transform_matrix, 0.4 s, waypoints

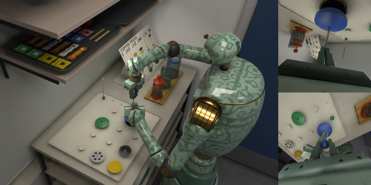R 452 78 225, 0 -1 -100, -29 -96 1, 25. L 452 76 139, 48 -74 -47, 84 54 0, 5. Base. Camera 5 1010 1165, 30 -68 -66, -89 -46 6
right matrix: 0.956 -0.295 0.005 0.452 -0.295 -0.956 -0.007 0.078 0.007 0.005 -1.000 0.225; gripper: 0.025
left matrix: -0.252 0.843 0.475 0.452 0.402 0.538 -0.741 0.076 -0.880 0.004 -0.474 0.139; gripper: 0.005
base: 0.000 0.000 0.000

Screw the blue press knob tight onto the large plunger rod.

right matrix: 0.350 -0.937 0.003 0.451 -0.937 -0.350 -0.014 0.078 0.014 0.001 -1.000 0.223; gripper: 0.019
left matrix: -0.250 0.843 0.476 0.453 0.403 0.538 -0.741 0.075 -0.880 0.007 -0.474 0.139; gripper: 0.001
